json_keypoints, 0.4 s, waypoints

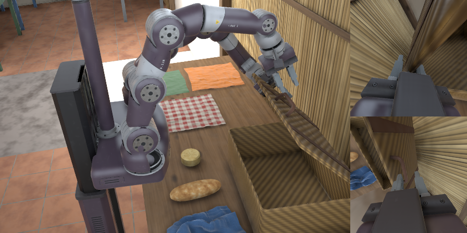R 526 -131 464, 41 0 -91, 91 1 41, 33. L 600 57 296, 40 -88 -26, -73 -13 -67, 30. Base. Camera 119 -1077 1011, 5 84 -54, 99 -11 -8
{"right": {"points": [477.3, -131.6, 573.4, 502.3, -131.3, 453.0, 550.5, -131.0, 474.6]}, "left": {"points": [552.5, 162.2, 327.4, 582.0, 53.4, 279.0, 618.8, 60.1, 312.7]}, "base": [0.0, 0.0, 0.000]}

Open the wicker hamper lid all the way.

{"right": {"points": [432.5, -139.3, 574.8, 454.8, -134.3, 453.3, 508.9, -137.2, 477.7]}, "left": {"points": [552.8, 162.4, 327.4, 582.4, 53.6, 279.3, 619.0, 60.3, 312.8]}}
